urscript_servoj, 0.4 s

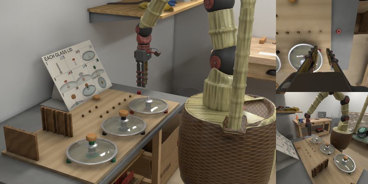R joints 39 17 36 88 1 39 -30, 470 -350 115, 0 1 -100, -17 -99 -1, 33. Torso joints 262. Base. Camera -52 1391 772, 28 -89 -37, -95 -30 1
servoj([0.6777, 0.2924, 0.6299, 1.5373, 0.0125, 0.6878, -0.5181])
rq_move(192)
set_torso([0.262])
set_base([0.000, 0.000, 0.0000])

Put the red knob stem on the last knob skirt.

servoj([0.7253, 0.5082, 0.5643, 1.3134, -0.0038, 0.7559, -0.5524])
